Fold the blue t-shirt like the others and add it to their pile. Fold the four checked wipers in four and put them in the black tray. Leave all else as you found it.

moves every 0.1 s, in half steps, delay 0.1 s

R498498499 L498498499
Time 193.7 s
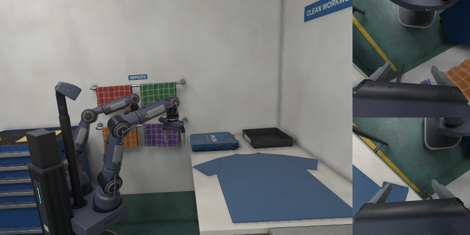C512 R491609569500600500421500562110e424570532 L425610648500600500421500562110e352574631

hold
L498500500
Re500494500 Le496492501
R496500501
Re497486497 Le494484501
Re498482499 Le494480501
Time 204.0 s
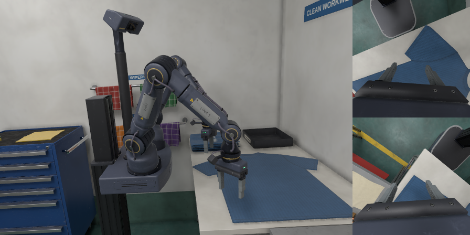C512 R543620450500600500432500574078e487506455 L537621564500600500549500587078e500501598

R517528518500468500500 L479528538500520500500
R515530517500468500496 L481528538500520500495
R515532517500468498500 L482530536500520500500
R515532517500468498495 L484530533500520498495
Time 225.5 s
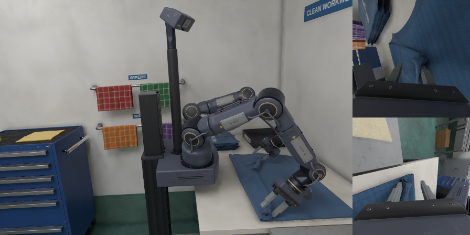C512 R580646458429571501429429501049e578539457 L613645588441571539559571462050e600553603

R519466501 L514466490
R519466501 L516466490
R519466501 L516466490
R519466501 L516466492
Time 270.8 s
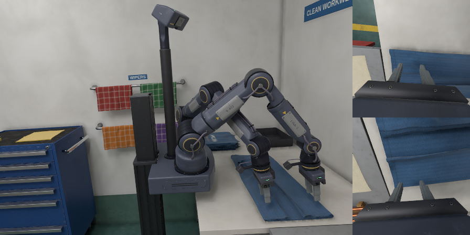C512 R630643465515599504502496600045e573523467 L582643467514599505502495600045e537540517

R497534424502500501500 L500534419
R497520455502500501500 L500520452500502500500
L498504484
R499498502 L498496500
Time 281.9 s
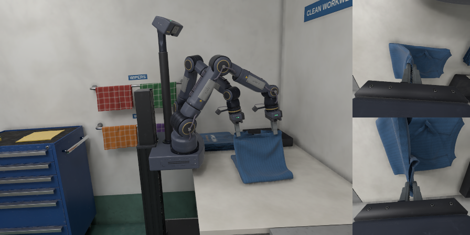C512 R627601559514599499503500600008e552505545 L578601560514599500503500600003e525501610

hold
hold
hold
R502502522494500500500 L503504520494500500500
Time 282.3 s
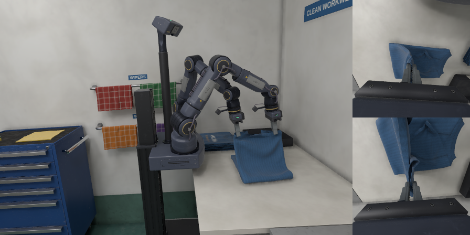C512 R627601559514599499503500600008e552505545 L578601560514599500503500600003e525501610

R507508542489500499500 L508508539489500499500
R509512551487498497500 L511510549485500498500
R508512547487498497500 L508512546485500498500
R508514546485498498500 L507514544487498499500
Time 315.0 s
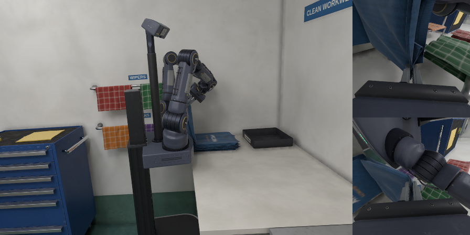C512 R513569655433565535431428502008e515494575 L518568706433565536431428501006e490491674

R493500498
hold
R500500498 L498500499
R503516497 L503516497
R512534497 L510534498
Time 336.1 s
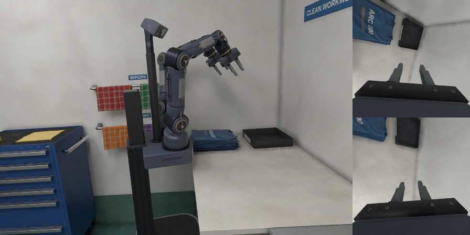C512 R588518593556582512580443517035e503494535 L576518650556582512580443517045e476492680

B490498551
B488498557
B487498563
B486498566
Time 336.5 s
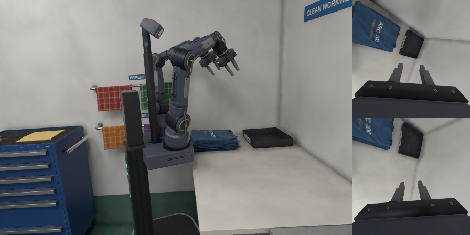C512 R585518610553582521577443529035e510494539 L564518664554582521576443529045e459492678

B486497570
B485497577
B484497579
B483497580
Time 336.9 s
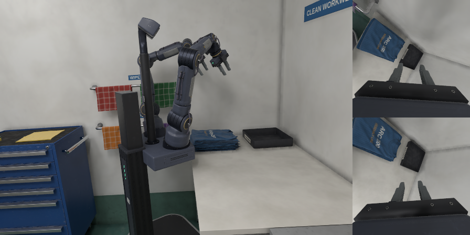C512 R576518633548582532568443545035e518494547 L544518681548582532568443545045e438492671

B483496582
B482496586
B483496584
B483496586
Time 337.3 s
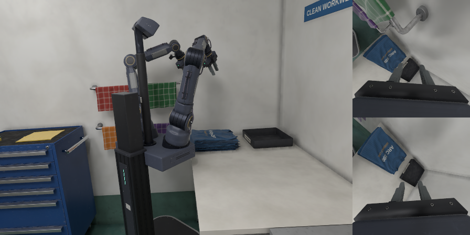C512 R560518654538582542555443561035e525494558 L517518693539582543555442560045e417492658

B483497584
B483497583
B483497581
B483496580
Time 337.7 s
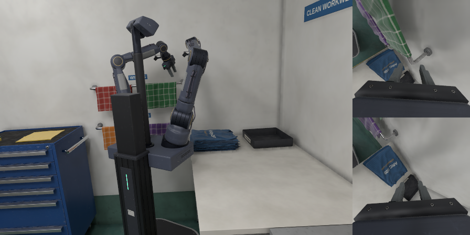C512 R539518672527582551538443572035e529494570 L487518699527582551538442572045e400492640

B484497576
R499498496 B486497571
B487497567
B487497564
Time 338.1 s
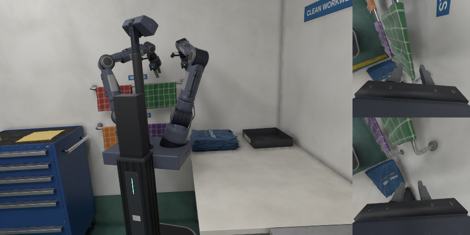C512 R517518683515582555521443579035e530494581 L461518698515582556521442579045e388492621

B488498557
B489498552
B490499546
B492499541
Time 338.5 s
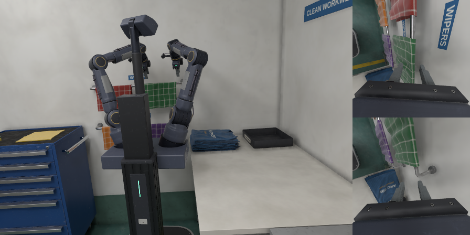C512 R499518688505582557508443582035e529494589 L441518693505582557508442581045e383492606

B494499532
B495499526
B496499519
B497499511
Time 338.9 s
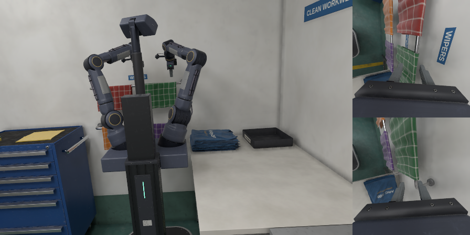C512 R489518689500582557500443582035e528494593 L431518689500582558500442582045e381492598

hold
hold
hold
hold
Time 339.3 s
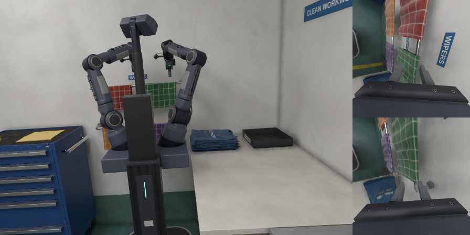C512 R488518689499582557499443582035e528494593 L430518688499582558499442582045e381492597

hold
R504506509500500500503 L503506512
R512514522500502500504 L509514527500502500500
R514520529 L511522534
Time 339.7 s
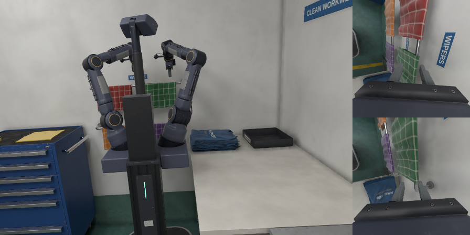C512 R488519691499582557499443582035e528494594 L430519690499582558499442582045e383492599

R513522528500502500506 L510522532500502500500
R510522524 L507520529
R508522523502502500500 L505520528502502500500
R506522523 L505524528
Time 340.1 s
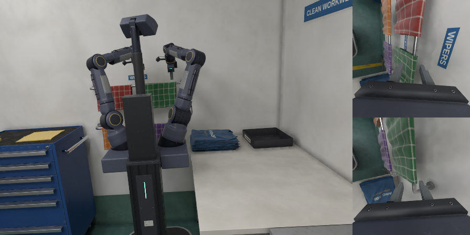C512 R491523697500582557500443582041e528494597 L432523697500582557500443582045e386491602

R504524524500502500500 L505526526500502500500
R504526522 L504526524
R502528522500502500500 L500526525
R501528520 L500528523
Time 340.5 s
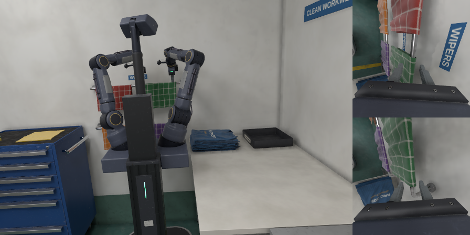C512 R492530703501582557501443582041e526494601 L433530704500582557501443582045e389492607

R499530521 L499530521500502500497
R499532521 L499532519
R500532516 L500530516
R500520508 L501520510
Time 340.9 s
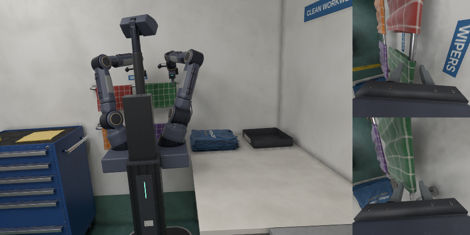C512 R492537708501582557502443582041e526494604 L433537709501582557502443582042e390492610

R500504502
hold
hold
hold
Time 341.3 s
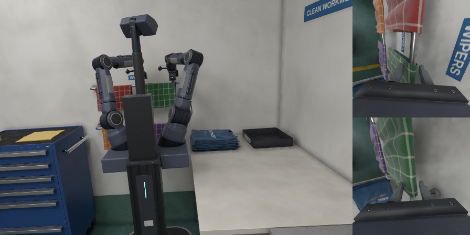C512 R492538709501582557502443582041e526494605 L433538710501582557502443582042e391492610

hold
R500498498500500500497 L500498498500500500497
hold
R500496498 L500498500
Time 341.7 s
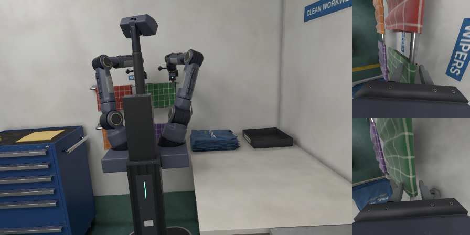C512 R492538709501582557502443582041e526494605 L433538710501582557502443582042e391492610

hold
R498498499 L498498499502500500497
R498500499500500500497
L499498496500500500497
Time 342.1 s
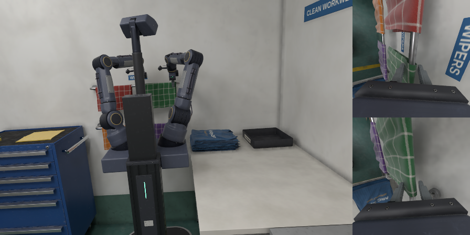C512 R492538709501582557502443582035e525494605 L433538710501582558502442582036e391492610

R500498498500500500497
L500498498500500500497
R500498498500500500497 L500498498
L500498498500500500497
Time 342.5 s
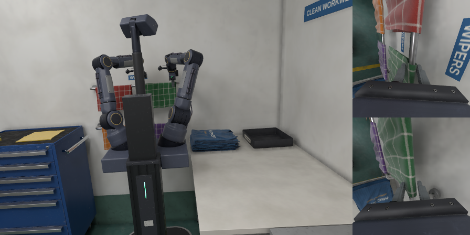C512 R492538709501582557502443582032e525494605 L433538710501582557502443582030e391492610

R499498496502500500497
L499498496500500500497
R499498496500500500497
L499500496500500500497
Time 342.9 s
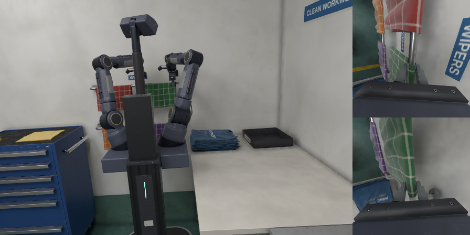C512 R492538709501582558502442582026e526494605 L433538710501582557502443582024e391492610

R500500498500500500497 L500500498
L500500498500500500497
R499500496500500500497
hold
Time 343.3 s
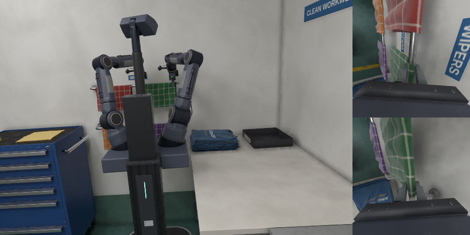C512 R492538709501582558502442582021e526494605 L433538710501582557502443582021e391492610

L500500498500500500500
hold
hold
R500500498
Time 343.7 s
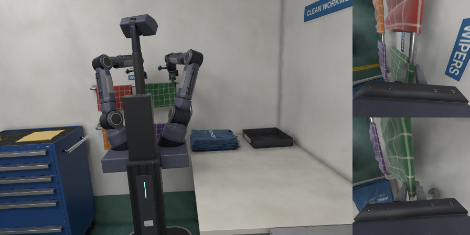C512 R492538709501582558502442582021e526494605 L433538710501582557501443582021e391492610

hold
hold
hold
hold
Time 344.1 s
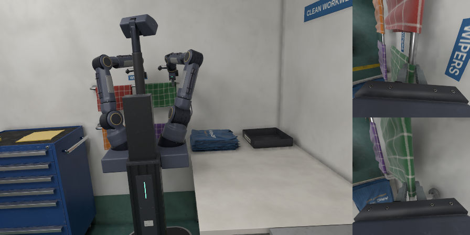C512 R492538709501582558502442582021e526494605 L433538710501582557501443582021e391492610

hold
R501498496 L499498496
R500494494 L499494494
R500492492 L500492492
R499490490 L499490490
R499488488 L499488490
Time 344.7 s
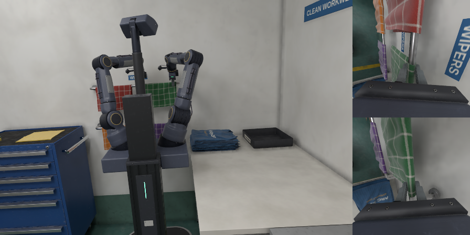C512 R492537709501582557502443582020e526494604 L433537710501582557502443582021e390492610

R499488488 L499488490
R499488490 L499490490
R498488490 L500490492
R497488488 L500490492
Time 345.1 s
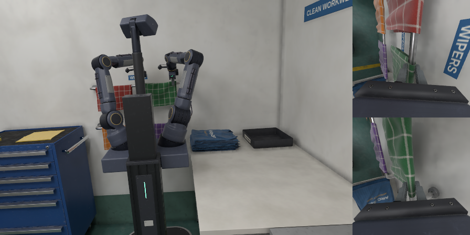C512 R492536708501582557502443582021e526494604 L433536709501582557502443582021e390492609

R498488490 L500490492
R499490490 L498492492
R499494494500500500497 L499494494500500500497
R499492494 L499492494
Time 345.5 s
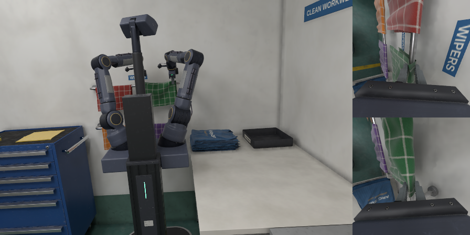C512 R492534706501582558502442582018e526494602 L433534707501582557502443582019e390492608

R499492494 L498492492
R498490492500500500497 L498492492
R498492492 L500492494500500500497
R500494494500500500497
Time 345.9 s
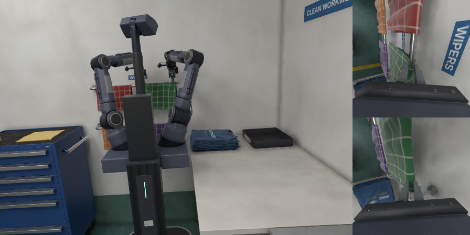C512 R492533705501582557502442582012e526494602 L433533706501582557502443582016e389492608

L499498496500500500497
R500498498500500500497 L499500496
hold
R499498496500500500497 L500498498
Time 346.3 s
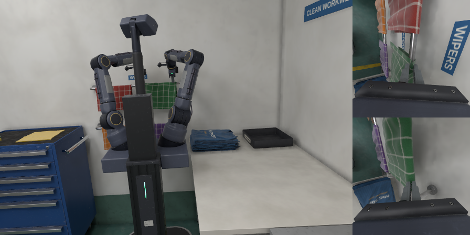C512 R492532705501582557502443582002e526494602 L433532706501582557502443582011e389492608

hold
hold
hold
hold
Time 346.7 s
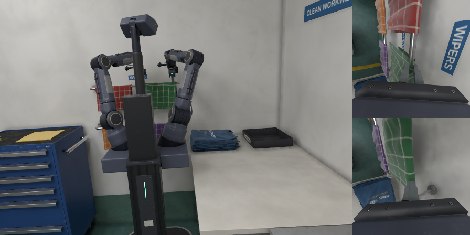C512 R492532705501582557502443582000e526494602 L433532706501582557502443582011e389492608

hold
hold
hold
hold
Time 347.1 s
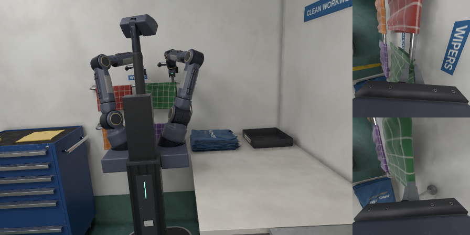C512 R492532705501582557502443582000e526494602 L433532706501582557502443582011e389492608

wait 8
R500498498500500500520 L499498496500500500509
R500500498
R500500498500500500540 L500500498500500500529
R500500498
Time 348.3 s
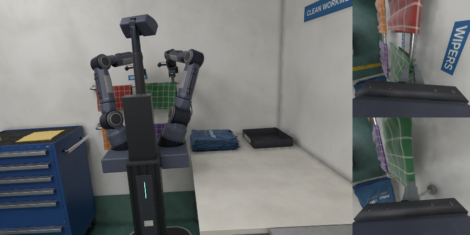C512 R492532705501582557502443582000e526494602 L433532706501582557502443582011e389492608

R498500499500500500540 L498500499500500500540
R498502499500500500540 L497500497500500500533
R498500499502500500537
R500500498
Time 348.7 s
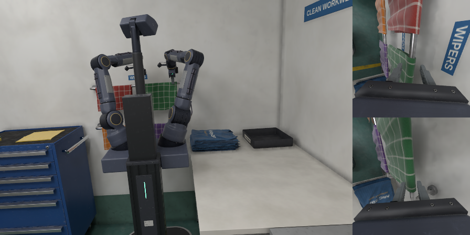C512 R492533705501582557502443582045e526494602 L433533706501582557502443582060e389492608

R500500498 L500500498
R501508504 L499510504
R501518510 L499518511
R500522515 L500522515
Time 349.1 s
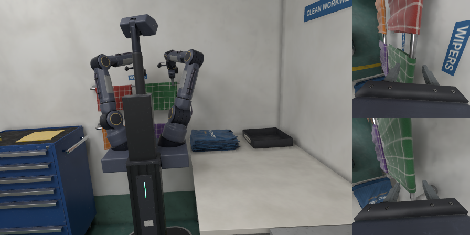C512 R492534706501582558502442582060e526494603 L433534707501582557502443582060e390492609

R500522515 L500522515
R500522515 L500522515
R499520513500500500497 L501520512502500500497
R500510508 L500510508502500500497
